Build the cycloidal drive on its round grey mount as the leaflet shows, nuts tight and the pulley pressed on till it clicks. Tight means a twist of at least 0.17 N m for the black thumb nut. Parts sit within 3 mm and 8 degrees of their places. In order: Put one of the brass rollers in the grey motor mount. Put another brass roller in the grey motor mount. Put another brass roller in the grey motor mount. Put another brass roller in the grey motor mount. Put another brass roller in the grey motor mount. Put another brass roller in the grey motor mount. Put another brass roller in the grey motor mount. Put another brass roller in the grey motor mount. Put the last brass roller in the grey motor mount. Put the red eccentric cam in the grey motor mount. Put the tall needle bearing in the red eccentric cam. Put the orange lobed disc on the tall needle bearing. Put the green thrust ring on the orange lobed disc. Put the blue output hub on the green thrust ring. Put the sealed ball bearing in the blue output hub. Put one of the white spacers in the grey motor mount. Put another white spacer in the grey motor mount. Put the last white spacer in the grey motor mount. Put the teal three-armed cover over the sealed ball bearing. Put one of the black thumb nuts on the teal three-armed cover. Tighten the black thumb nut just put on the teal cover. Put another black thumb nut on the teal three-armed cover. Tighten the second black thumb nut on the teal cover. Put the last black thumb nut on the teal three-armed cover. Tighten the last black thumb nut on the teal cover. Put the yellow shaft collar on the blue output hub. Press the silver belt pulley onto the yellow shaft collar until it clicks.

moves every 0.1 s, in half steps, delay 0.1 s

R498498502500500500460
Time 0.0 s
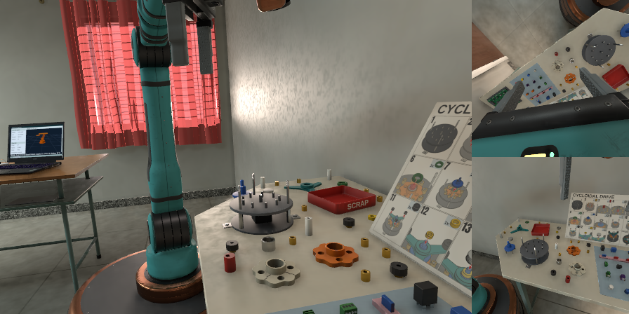C509 R487482365500600500518500598110

R503498508500502500460
R509498517500502500460
R524508537500506500460
R540522558500510500478
R560548583500516500500
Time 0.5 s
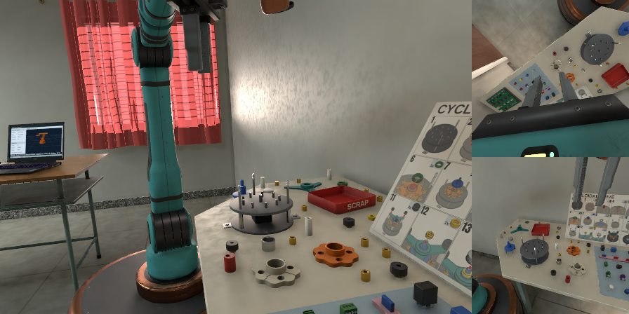C509 R490484369500600500521500598033

R576572607500520500500
R587598621500526498500
R593614631500530498500
R595624632500536498500
R597628634500540498500
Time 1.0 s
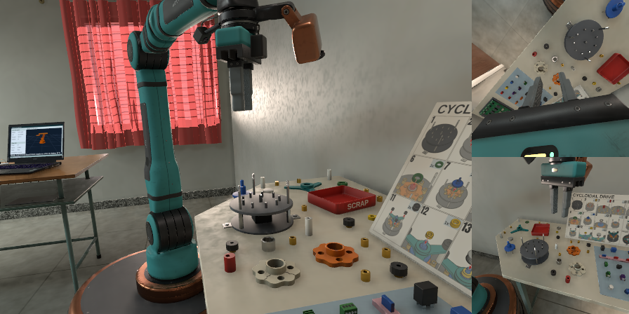C509 R508504393499600500539500592033

R599628634500542498500
R597630634500540498500
R597630634500536498500
R597630632500532498500
R591628623501528496500
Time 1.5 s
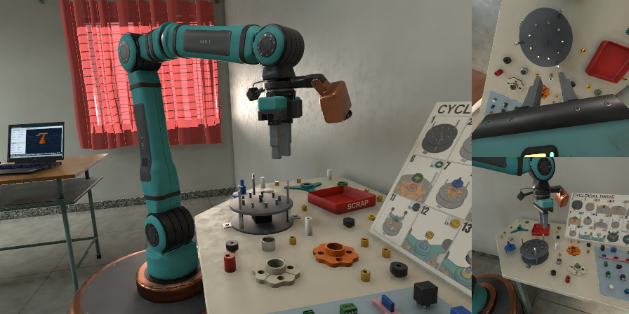C509 R529531420499600499563501578033

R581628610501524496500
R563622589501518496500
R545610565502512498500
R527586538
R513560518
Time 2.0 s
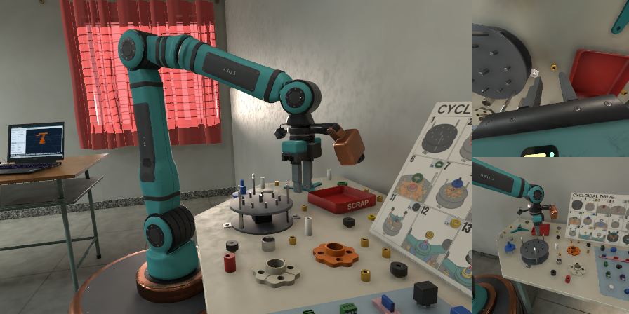C509 R541556438499600500572501569033

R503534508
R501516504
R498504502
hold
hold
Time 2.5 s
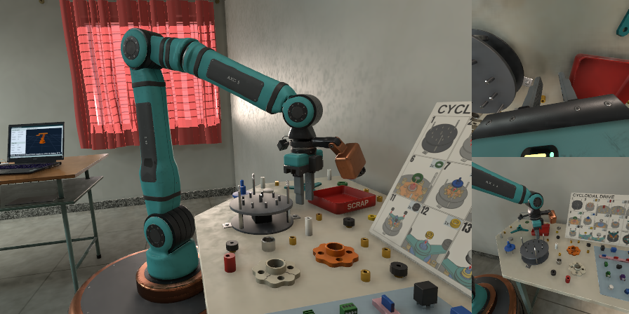C509 R542561439500600500572500569033

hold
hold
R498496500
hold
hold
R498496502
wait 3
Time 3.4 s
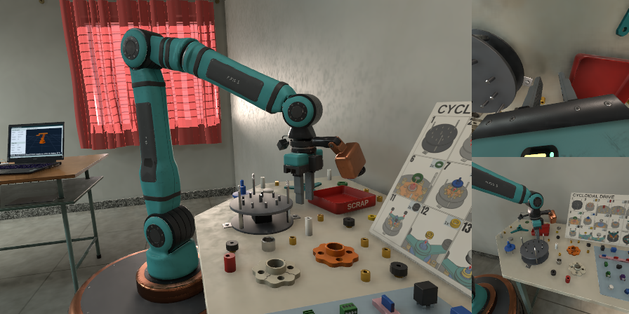C509 R542560439500600500572500569033

R501490492500506500500
R505484479500514500500
R511484456500528500500
R516490437498540500500
R519496420498550500500
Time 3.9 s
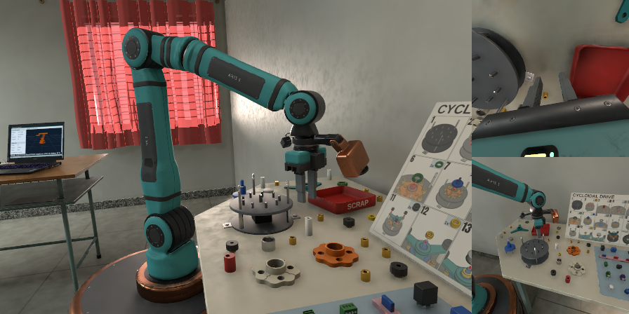C509 R544558433500600500581500559033

R519500420498552500500
R515508433500542500500
R511514454500530500500
R504512475
hold
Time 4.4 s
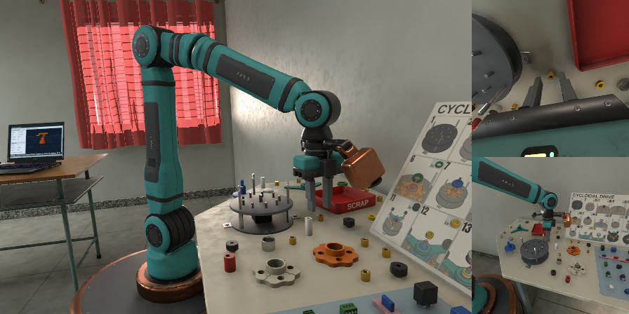C509 R547560420500600500594500534033

hold
hold
hold
R501508504
R501518504
R503526504
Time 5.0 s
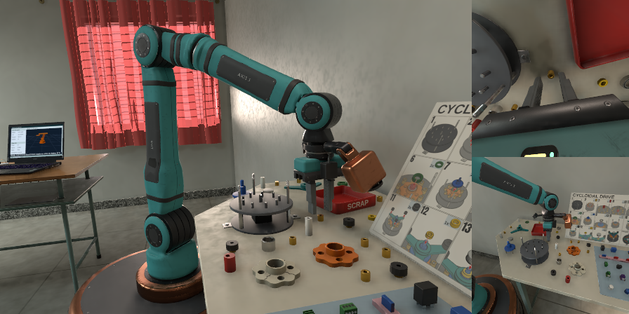C509 R547562420500600500594500534033

R500526502
hold
R498508502
hold
R498500502500500500467
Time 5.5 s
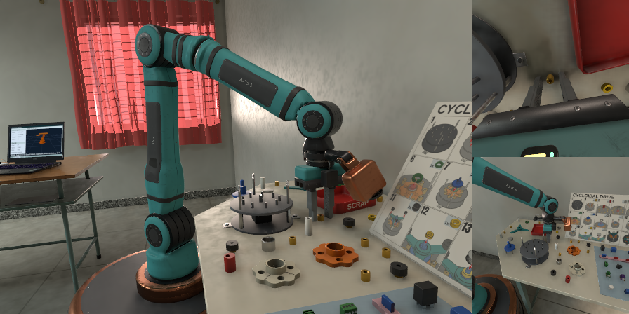C509 R547565420500600500594500534033

R498498502
hold
hold
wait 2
R498486502
R495468507500502500500
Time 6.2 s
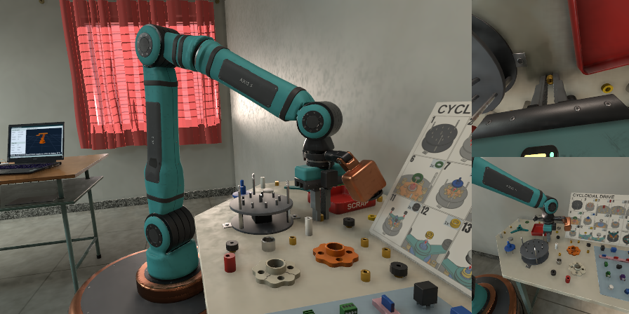C509 R547566420500600500594500534012

R483438519500504500500
R464412530500508500500
R433402537500514500500
R403410536500518500500
R373436527500522500500
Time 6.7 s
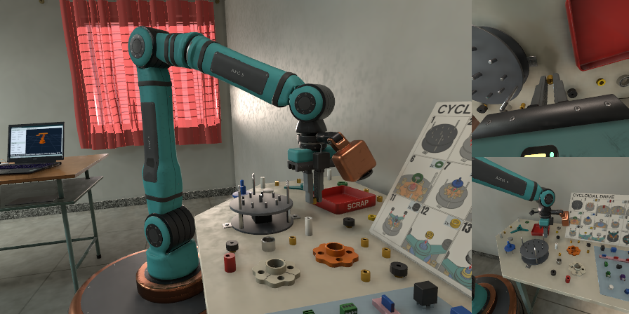C509 R541551425500600500596500529012

R353462516500522500500
R349484507500520502500
R356494501498514502500
R380500499498508502500
R409506503498504502500
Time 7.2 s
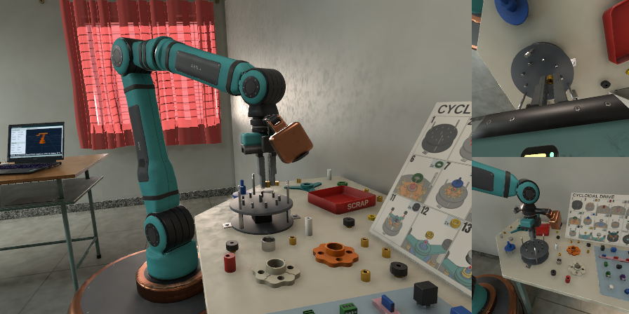C509 R512545427501600500599499515012

R442514504
R468518501
R486516500
hold
hold
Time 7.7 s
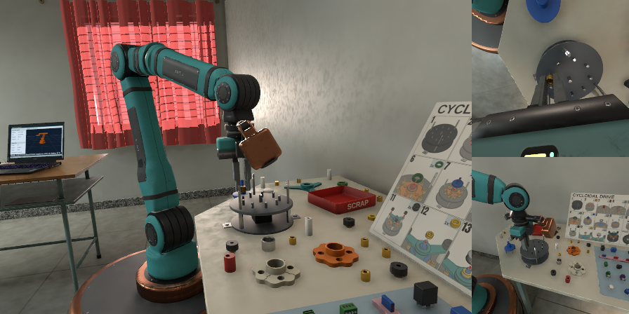C509 R502548427500600500599500514012

hold
hold
R498500498500502500500
R497504496
R499508496
R500510498
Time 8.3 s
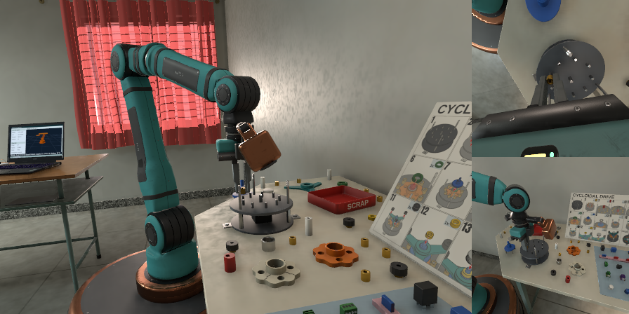C509 R502549427500600500599500513012

R500508500
R500506500
R500504498
R498504498
R496508499
R498512500
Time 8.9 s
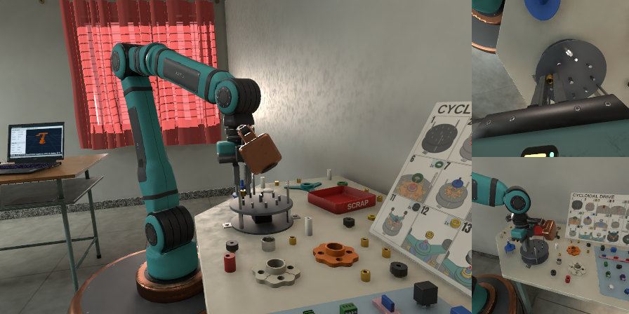C509 R502550427499600500599501513012

R498516500
R498498500500500500500
hold
hold
hold
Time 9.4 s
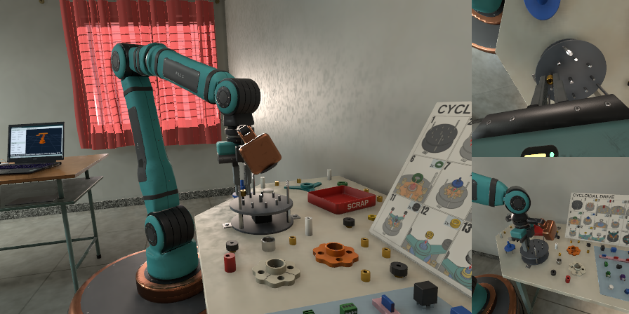C509 R502550427500600500599500513012

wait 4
R500500498
hold
R502500500
R501500504
hold
R497502507
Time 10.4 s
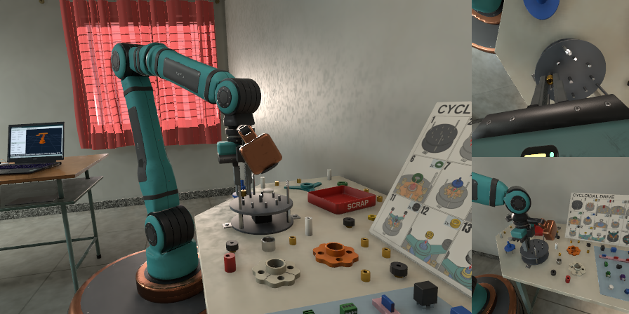C509 R502550427500600500599500513012

R495502505
R492502503
R494502499
R495500497
R497500494
